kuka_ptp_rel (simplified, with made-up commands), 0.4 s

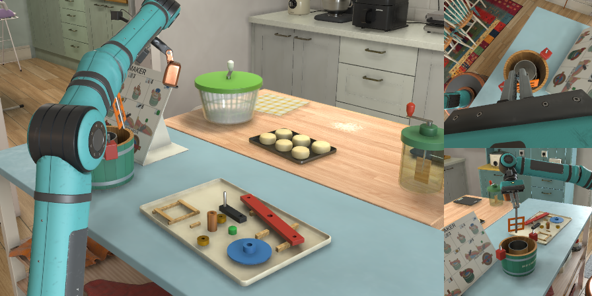R joints -22 16 62 41 106 89, 671 400 319, -35 54 -76, 84 55 0, 7. Camera -324 -693 691, 75 54 -38, 58 -81 -1

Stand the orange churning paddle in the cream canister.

PTP_REL {A1 -1.57, A2 0.58, A3 2.66, A4 4.34, A5 -0.32, A6 -2.47}
GRIP(0.4)
